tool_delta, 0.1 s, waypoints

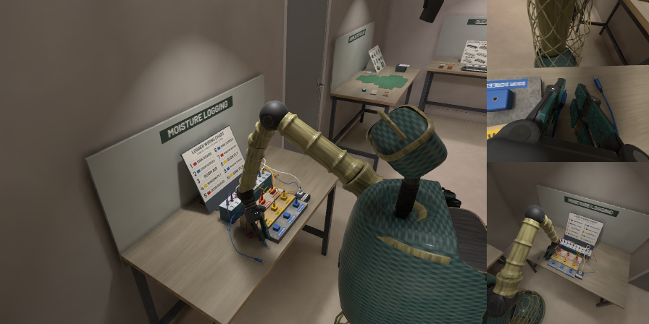R 49 1106 1122, 36 75 -56, -84 -1 -54, 21. Base. Camera 1166, -2 52 86, 100 5 0

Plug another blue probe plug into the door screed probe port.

R498497513495497505501 B500500500
